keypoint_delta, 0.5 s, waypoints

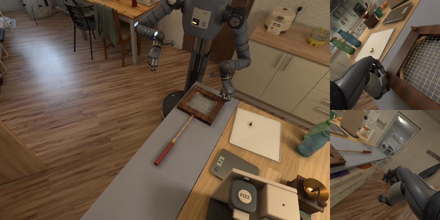R -15 803 1032, -8 93 -37, -21 -38 -90, 42, tips 15 18 124, 24 75 126, 6 75 126, -10 40 66, -22 39 59. L 463 923 899, 0 100 -1, -45 1 89, 4, tips 16 -34 103, 18 -62 108, 6 -44 74, -10 -40 66, -21 -39 59. Base. Camera 967, 5 76 64, 100 -7 0

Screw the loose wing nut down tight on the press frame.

R502500498499500500499501500t500500500i500501500r500500500l500500500 L499509495527500506474501502t502504506i500500500m500500500r500500500l500500500 B500500500
